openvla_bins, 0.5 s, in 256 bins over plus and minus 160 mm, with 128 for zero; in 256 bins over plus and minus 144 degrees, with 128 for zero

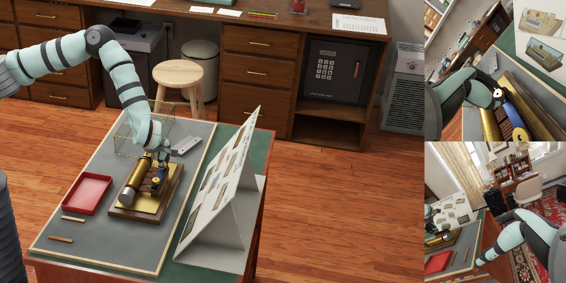R -561 219 1173, 48 -10 87, 80 45 -39, 81, tips 13 -10 103, 18 89 104, 3 90 105. L -146 68 1601, -4 81 58, -22 56 -80, 15, tips 13 -25 104, 18 -54 105, 3 -53 105. Base. Camera 1894, 4 -81 -58

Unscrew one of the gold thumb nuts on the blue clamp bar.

128 128 128 128 128 128 255 128 128 128 128 128 128 128 128 128 128 127 128 127 142 138 50 126 142 132 128 119 131 128 123 130 128 128 128
